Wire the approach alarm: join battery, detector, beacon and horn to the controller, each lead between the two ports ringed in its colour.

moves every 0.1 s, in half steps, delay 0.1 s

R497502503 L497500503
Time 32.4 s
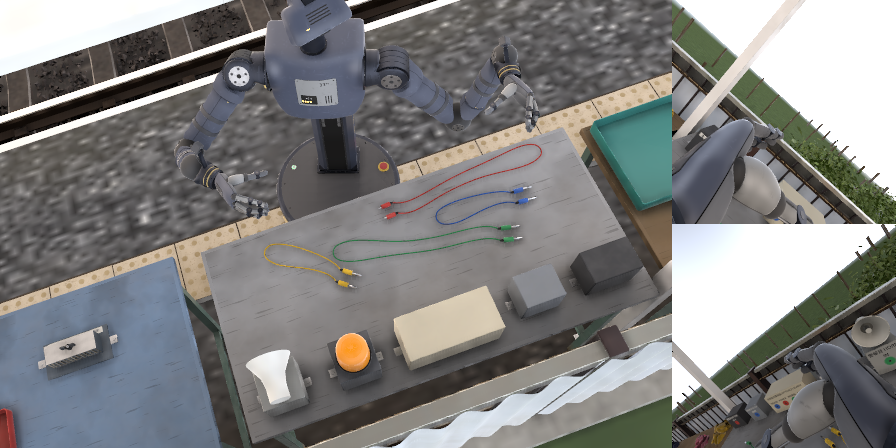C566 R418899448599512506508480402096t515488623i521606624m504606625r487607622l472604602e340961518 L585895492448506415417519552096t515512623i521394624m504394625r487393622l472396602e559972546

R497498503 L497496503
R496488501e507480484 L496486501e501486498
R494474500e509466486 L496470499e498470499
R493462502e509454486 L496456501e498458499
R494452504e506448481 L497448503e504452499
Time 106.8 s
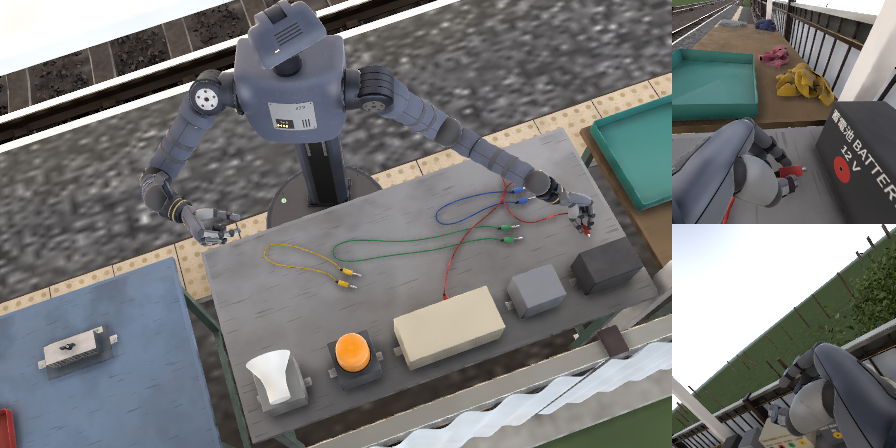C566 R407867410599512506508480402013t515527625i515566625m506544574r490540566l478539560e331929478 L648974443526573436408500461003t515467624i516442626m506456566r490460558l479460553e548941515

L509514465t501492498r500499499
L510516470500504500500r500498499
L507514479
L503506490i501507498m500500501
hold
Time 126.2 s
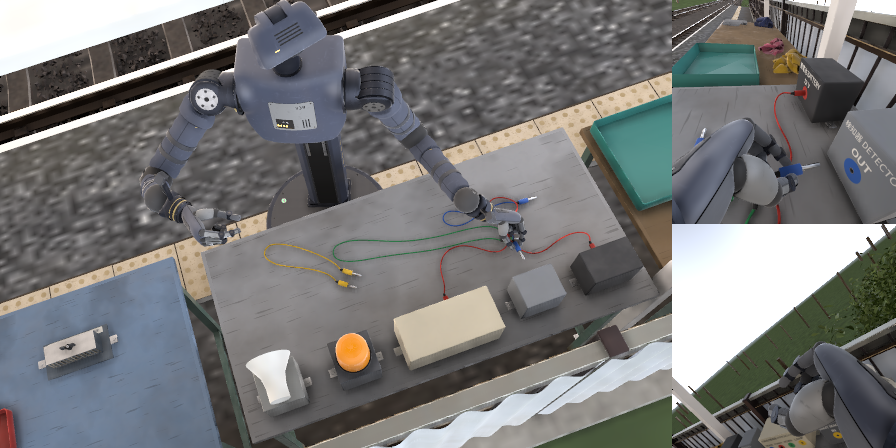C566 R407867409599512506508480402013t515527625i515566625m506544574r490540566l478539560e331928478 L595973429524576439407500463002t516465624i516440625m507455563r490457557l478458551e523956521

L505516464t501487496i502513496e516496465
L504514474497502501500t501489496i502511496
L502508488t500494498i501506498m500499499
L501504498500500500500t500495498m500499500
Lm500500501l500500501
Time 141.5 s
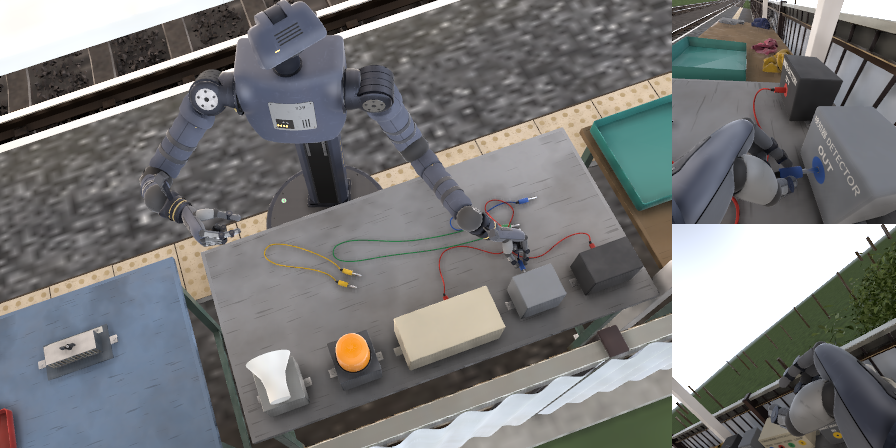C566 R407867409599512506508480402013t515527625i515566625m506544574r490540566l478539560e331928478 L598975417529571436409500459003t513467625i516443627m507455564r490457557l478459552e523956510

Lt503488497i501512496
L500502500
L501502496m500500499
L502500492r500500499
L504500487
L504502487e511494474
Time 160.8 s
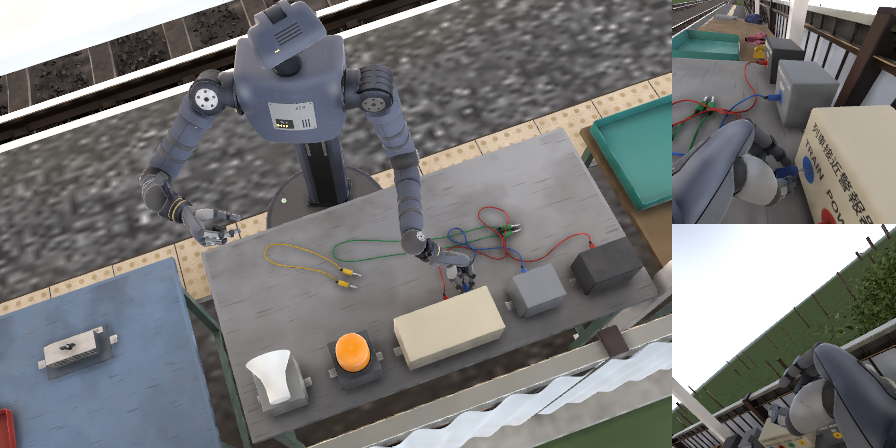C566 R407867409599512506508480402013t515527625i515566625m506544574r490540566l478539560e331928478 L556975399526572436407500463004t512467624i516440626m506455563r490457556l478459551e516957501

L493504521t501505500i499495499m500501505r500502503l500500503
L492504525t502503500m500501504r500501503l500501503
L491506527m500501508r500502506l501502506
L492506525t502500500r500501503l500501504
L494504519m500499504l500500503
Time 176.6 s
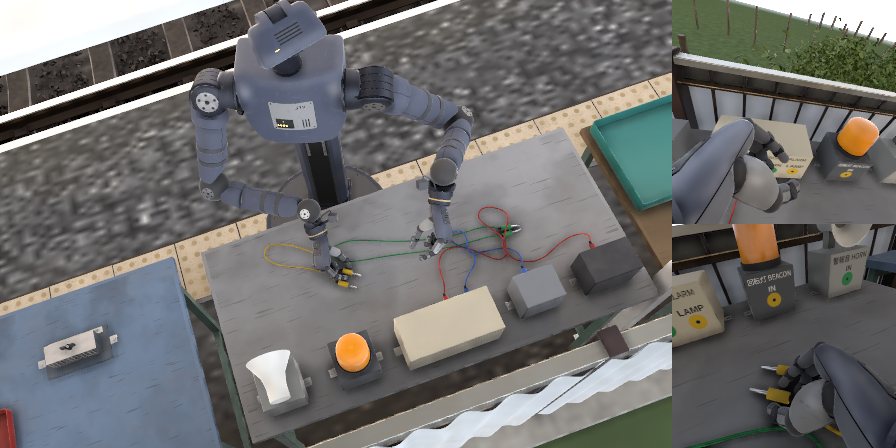C566 R467984419565572475465499406012t517528625i515566625m506544574r490540566l478539560e368952483 L520923409437567460446500584013t515473624i515433625m507456574r490460566l479461560e556934518

hold
R497506501t498505500i500496500
R495504503
R495502503t498506500i500495500
Rt498506500i500495500
Rt498506499i500495500
Rt498506499i500495500
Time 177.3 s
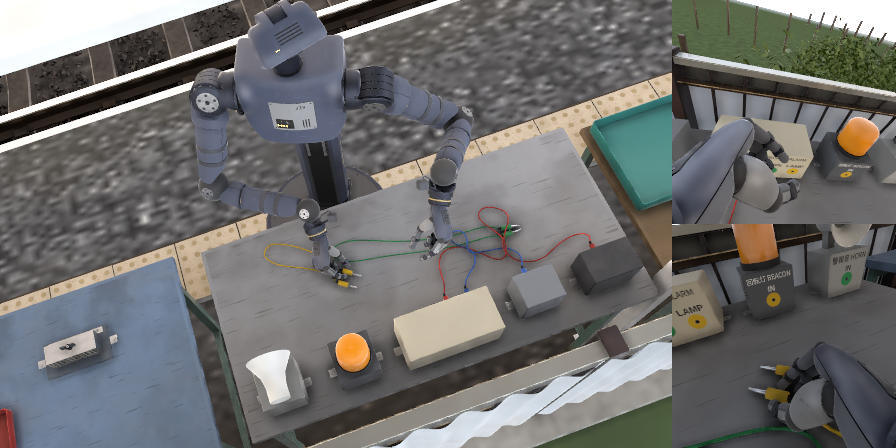C566 R466984419565572476465500406006t517532625i516562625m506544574r490540566l478539560e368952483 L520923409437567460446499584013t515473624i515433625m507456574r490460566l479461560e556934518

Ri501496499
R499504502t500510497i502490497m500500498r500500498l501501498
Rt501515494i503485494m500500497r500500497
R497500501t500517494i502484494m500500497l501500497
R490482499t500517494i502483494m500500497r500500497l501500497
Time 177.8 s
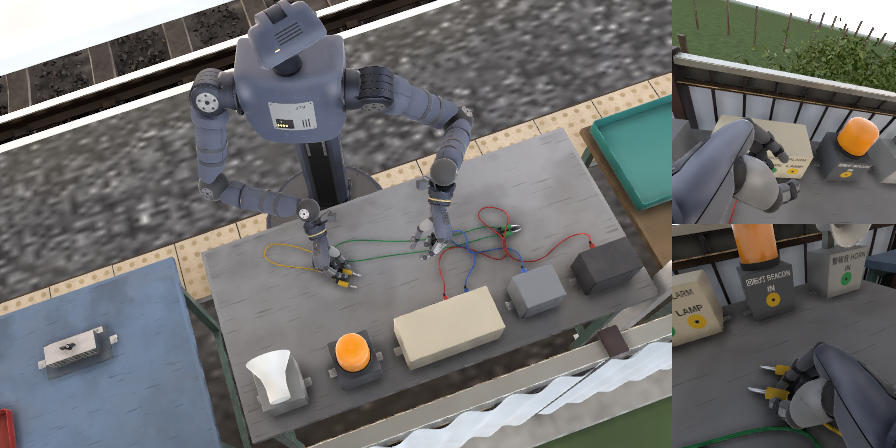C566 R466984419565572476465500406002t517535625i516560626m506544572r490540564l479540558e368952483 L520923409437567460446500584013t515473624i515433625m507456574r490460566l479461560e556934518

R480466496t500512496i501488496m500500497r500500497e482486477
R484472497t500508498i501492498m500500497r500500497l500500498
Rm500500497r500500497l500500498
Rm500500497l500500498
Rm500500497r500501498l500501498
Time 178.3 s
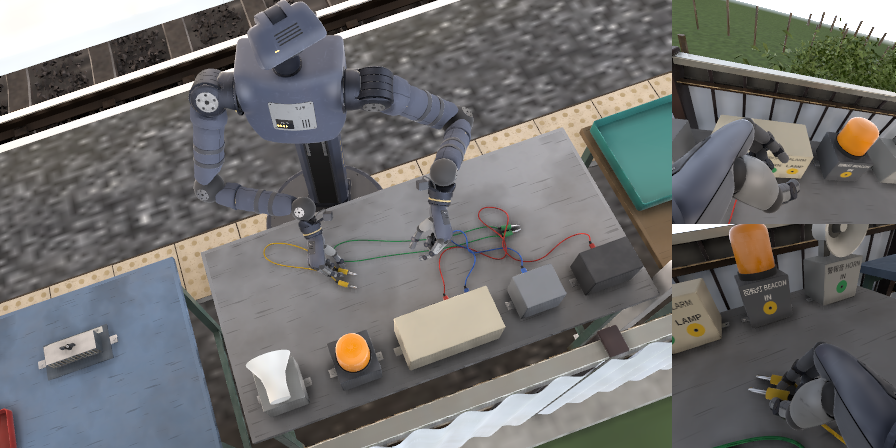C566 R463979418565572476465500406002t516535625i516560626m507544568r490540560l479539555e365950481 L520923409437567460446499584013t515473624i515433625m507456574r490460566l479461560e556934518

hold
hold
Rm500500499r499501499l500501499
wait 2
R469482492500516500500
R436464483500530500500
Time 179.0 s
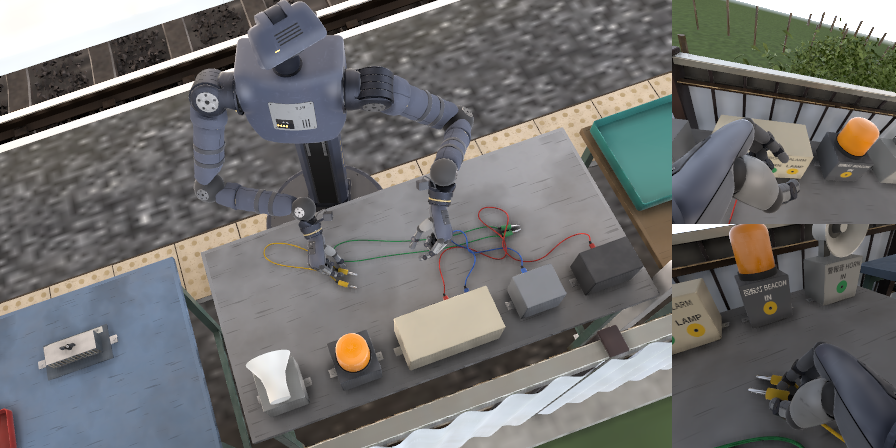C566 R463979418565572476465500406002t516535625i516560626m507544565r490541558l478541552e365950481 L520923409437567460446499584013t515473624i515433625m507456574r490460566l479461560e556934518

R420464482500538500500e482498509
R418472482500538500500t502510497i502490496m500500499r500501499e485498506
R418478480499540502500t502512497i502489496e490500505
R419482478501540503500t502514496i502487496l500500499e492500504
R419484478500540500500t501515495i502486495m500501499r500501499e495500503
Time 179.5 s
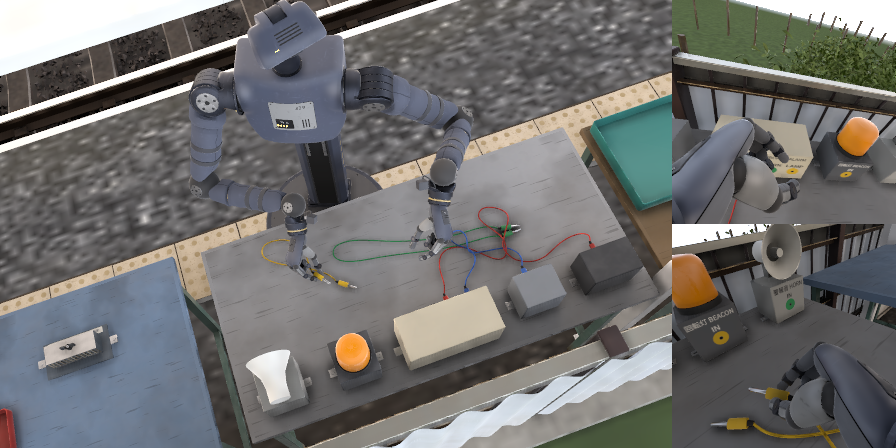C566 R443971412553572456437500422002t517535625i516559625m507544564r490542557l478541552e360951485 L520923409437567460446499584013t515473624i515433625m507456574r490460566l479461560e556934518

R419486478500538500500t501513496i502487496e496500501
R419488478499538502500t501511497i502488496e498498499
R421490478499540502500t501509497i502490497m500500499e501496496
R421492478500540500500t501511496i502488496e502498492
R421492478500540500500t500510497i501490497e504498489
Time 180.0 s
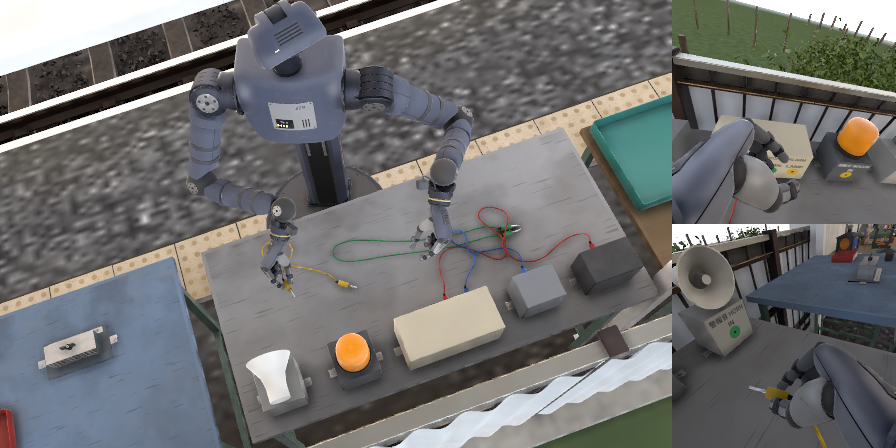C566 R421967404534573441414500450002t517535625i516560626m507545563r490543556l478541551e359951487 L520923409437567460446500584013t515473624i515433625m507456574r490460566l479461560e556934518

R423492479502540501500t500508498i501492497e506496487
R425492478500540500500t500509498i501491497m500500501e509496484
R425494478499538502500e511496480
R425496478499538502500t500509498i501492498r500500501l501500501e511494478
R427496478500540500500e514492475
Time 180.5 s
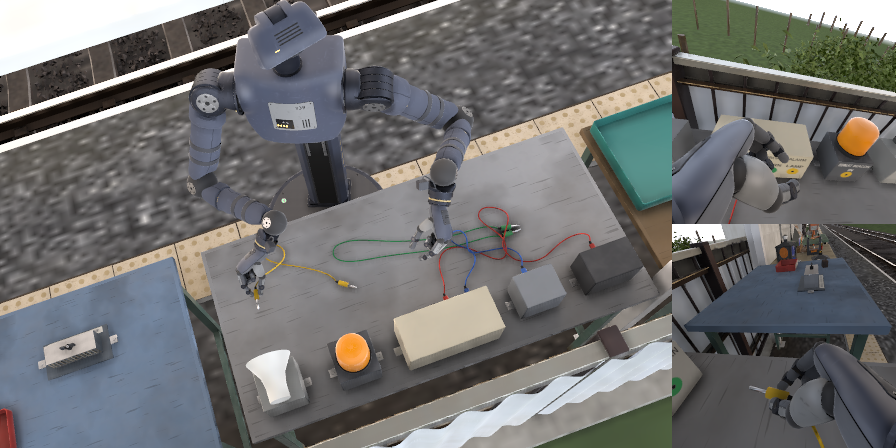C566 R399965397511573433401500484003t517535625i516559626m507545563r490543556l478541551e359950485 L520923409437567460446499584013t515473624i515433625m507456574r490460566l479461560e556934518

R429494479500540500500m500499501e528498480
R433496478500538500500e545506485
R435498481502538501500t501508497i502490497e551506485
R439498482502540501500e543496472
R440498483499540502500
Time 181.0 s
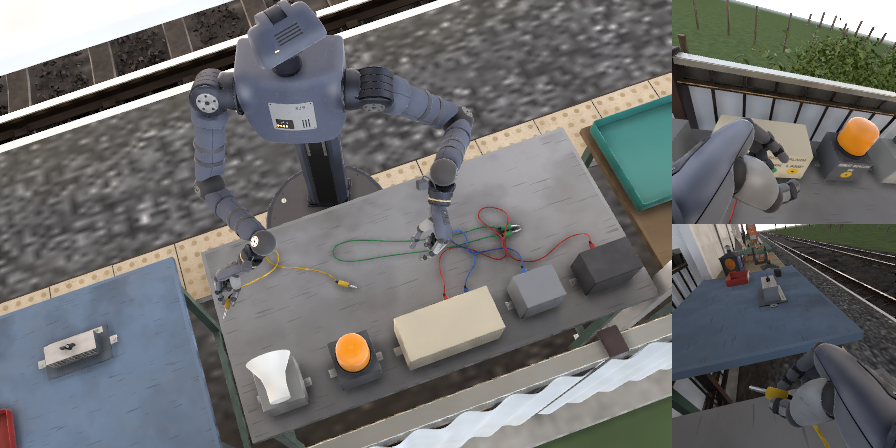C566 R379964391487574434402500520002t517535625i515560626m507544564r490543557l479541552e366951482 L520923409437567460446499584013t515473624i515433625m507456574r490460566l479461560e556934518

R447498483499538502500i501491497
R456498486500536500500t500508498
R471498491500532500500
R487500496500522500500
R496500501500512500500
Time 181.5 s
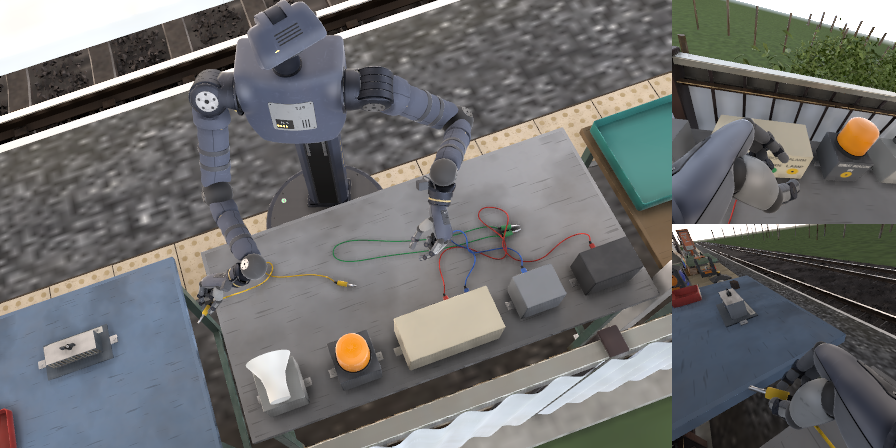C566 R366963387465574442414500552002t517534625i516559626m507544564r490543557l479541552e373947473 L520923409437567460446499584013t515473624i515433625m507456574r490460566l479461560e556934518

hold
hold
hold
B500500502
B499500509
B497500521
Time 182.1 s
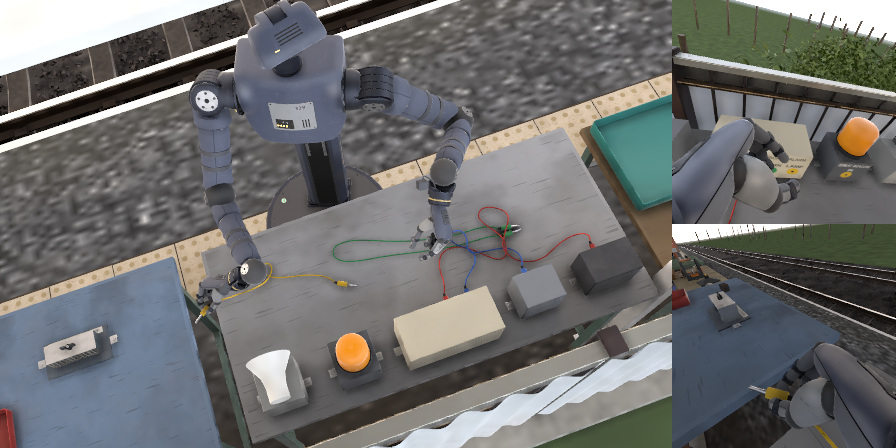C566 R365963386462574444417500556002t517534625i516559626m507544564r490543557l479541552e374947472 L520923409437567460446500584013t515473624i515433625m507456574r490460566l479461560e556934518

R503500503 L503500505 B495500532
B494500542
B492500552
R501500503 L503502505 B490499561
B489499565
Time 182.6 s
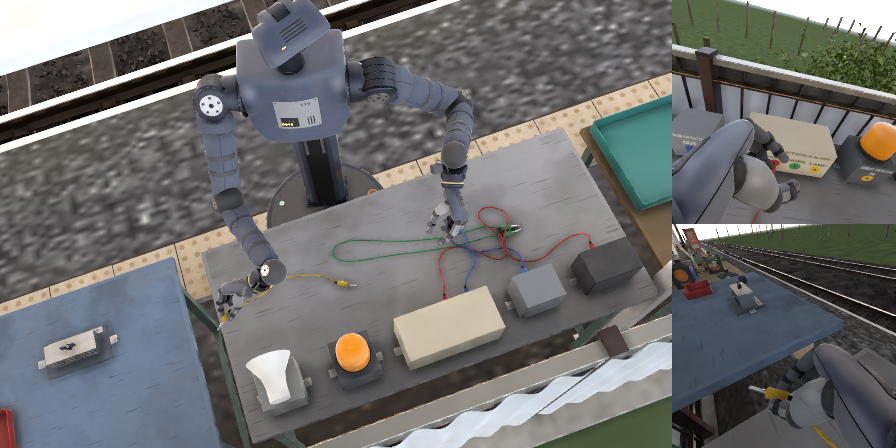C566 R381964381468574441412500547002t517534625i516559626m507544564r490543557l479541552e383947466 L532923420442567454437499578013t515473624i515433625m507456574r490460566l479461560e557934535

R501498504 B490499570
B490499574
L499502502 B489499578
B488499579
B488499580
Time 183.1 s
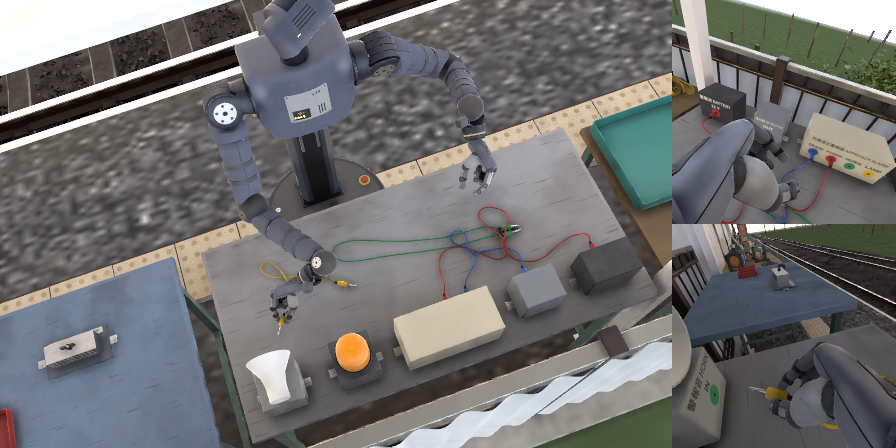C566 R427964377486574434402500520002t517534625i516559626m507544564r490543557l479541552e402947459 L561923458458567439417499556013t515473624i515433625m507456574r490460566l479461560e551934572

R498498506 B489499579
B489499577
B489499572
B490499567
B491499560
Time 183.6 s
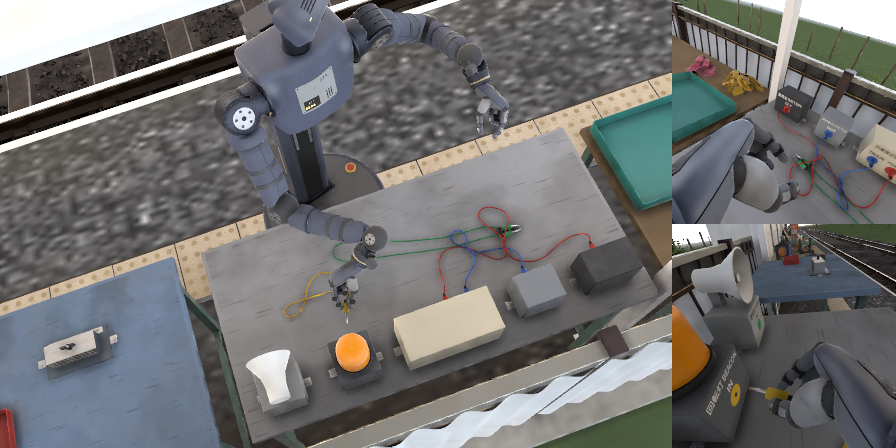C566 R468963385504574433400500493002t517534625i516559626m507544564r490543557l479541552e424947458 L576923498475567430406499533013t515473624i515433625m507456574r490460566l479461560e534934609

L496500501 B493499553
B492500545
R507506498 L511508499500500500500 B495500534
L511510499 B497500523
B499500514
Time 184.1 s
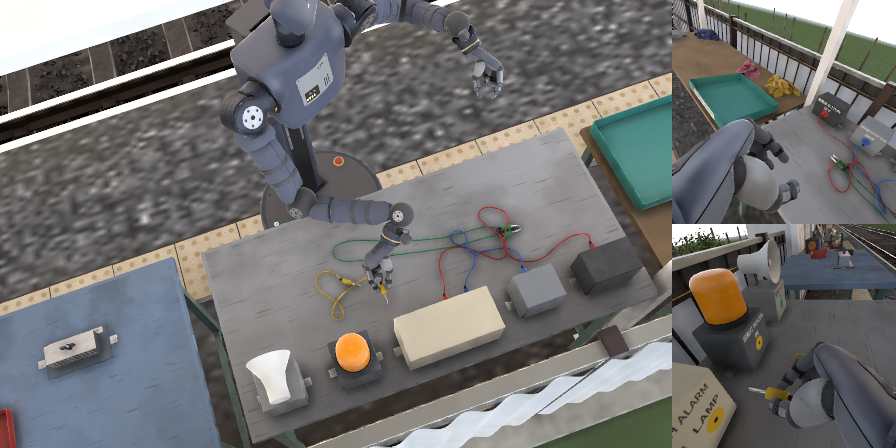C566 R496963399518574435404500473002t517534625i516559626m507544564r490543557l479541552e439946460 L578922532491567426401500512013t515473624i515433625m507456574r490460566l479461560e519934629

R496500499 L496500499
R494500500
hold
hold
hold
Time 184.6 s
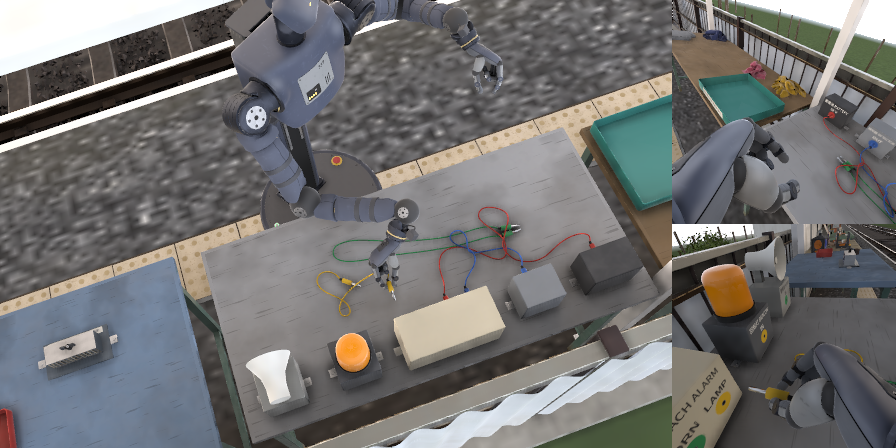C566 R500963400520574436405500470002t517534625i516559626m507544564r490543557l479541552e440946460 L579923535493567426400500510013t515473624i515433625m507456574r490460566l479461560e517934631

hold
hold
hold
L503504518
hold
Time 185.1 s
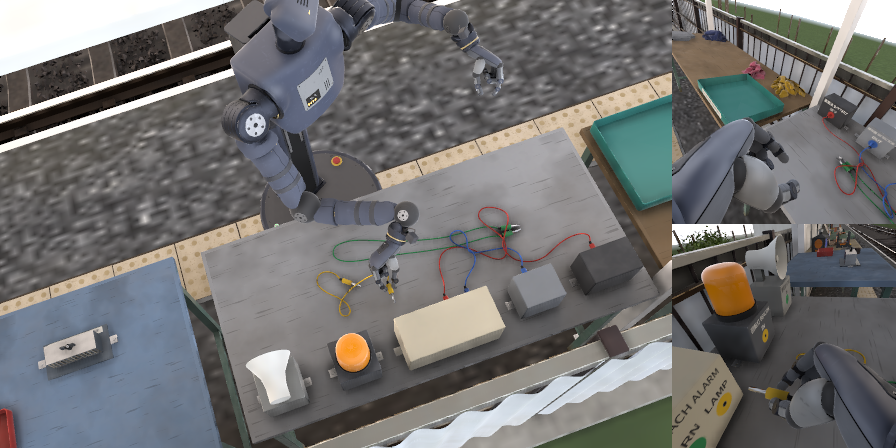C566 R500964399520574436404500470002t517534625i516559626m507544564r490543557l479541552e441946461 L579922534493567426400500510013t515473624i515433625m507456574r490460566l479461560e515934632

L499502508
hold
R497502497
L500502500
hold
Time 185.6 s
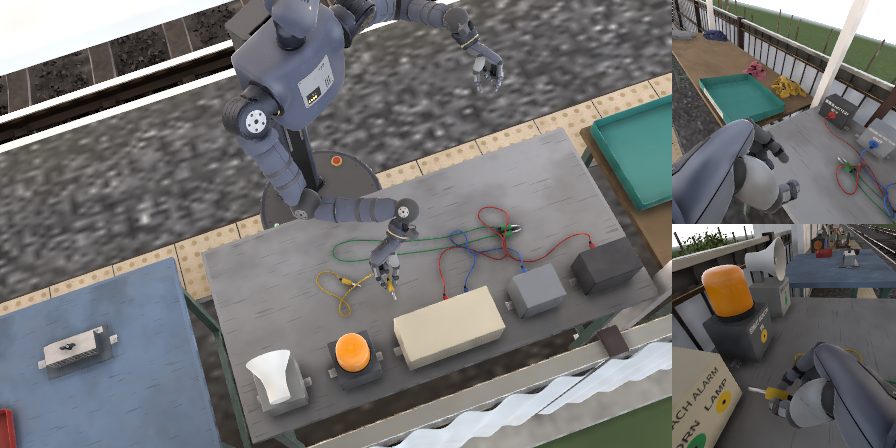C566 R500963400520574436405500470002t517534625i516559626m507544564r490543557l479541552e441946461 L579923535493567426400500510013t515473624i515433625m507456574r490460566l479461560e515934632

hold
hold
hold
hold
hold
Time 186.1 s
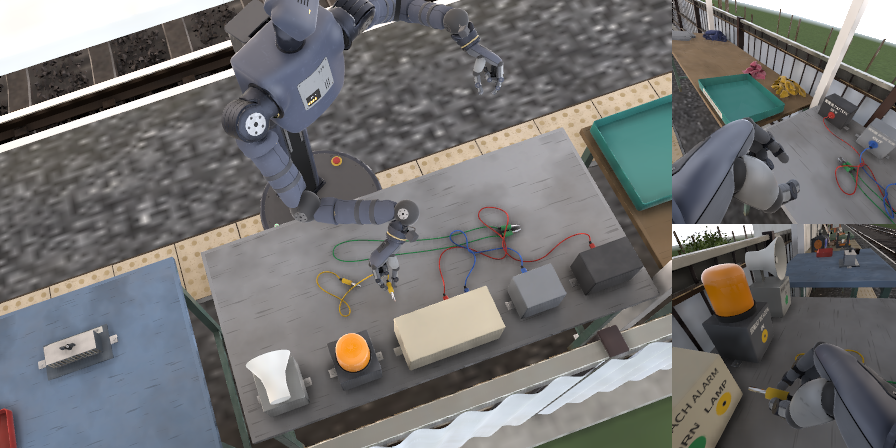C566 R500964399520574436404500470002t517534625i516559626m507544564r490543557l479541552e441946461 L579922535493567426400500510013t515473624i515433625m507456574r490460566l479461560e515934632

hold
hold
hold
hold
hold
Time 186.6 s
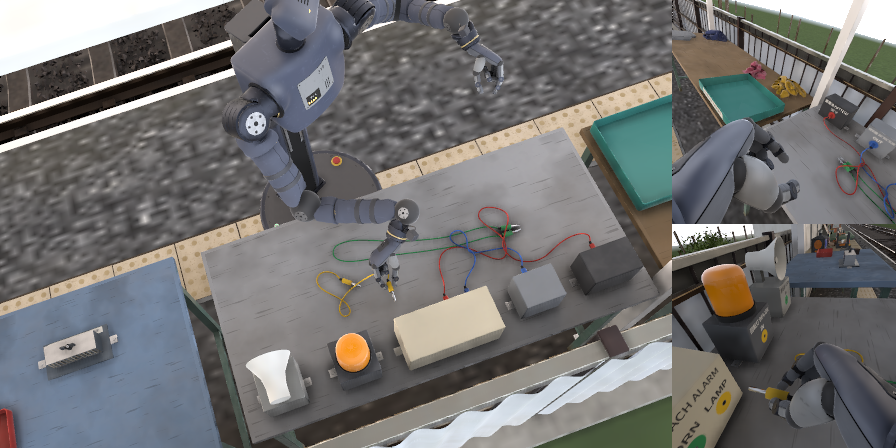C566 R500963400520574436405500470002t517534625i516559626m507544564r490543557l479541552e441946461 L579923535493567426400500510013t515473624i515433625m507456574r490460566l479461560e515934632

hold
hold
hold
hold
hold
